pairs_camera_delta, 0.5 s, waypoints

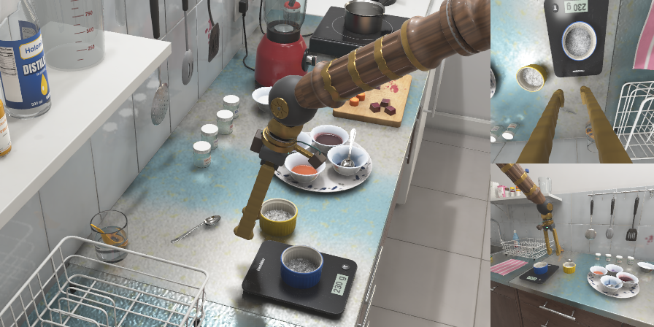R 8 120 1525, -26 74 62, -26 56 -78, 46. Camera 1951, 2 -82 -58

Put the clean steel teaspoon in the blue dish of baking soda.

position x=-77 y=-15 z=+55 rotation rx=+0.7 ry=-26.4 rz=-19.6 grip=-22
